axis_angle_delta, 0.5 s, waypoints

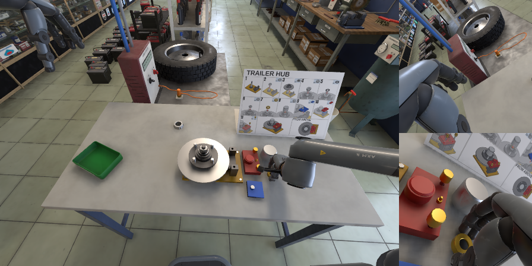R 432 -304 879, -1 1 -100, 91 -41 -1, 31, tips 17 23 123, 26 70 125, 6 71 125, -13 42 60. L 529 297 1316, 0 0 -100, -100 0 0, 96, tips 17 13 122, 29 -106 123, 6 -107 125, -18 -107 121. Head -2 49. Camera 128 -3 1481, 66 -2 -75, -4 -100 0

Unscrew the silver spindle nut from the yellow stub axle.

right position: 0.0 0.0 1.0; gripper: 4.1; thumb: 0.0 -0.5 0.0; index: 0.0 0.5 0.0; middle: 0.0 0.5 0.0; ring: 0.0 -0.1 0.6
left position: 0.0 0.0 0.0
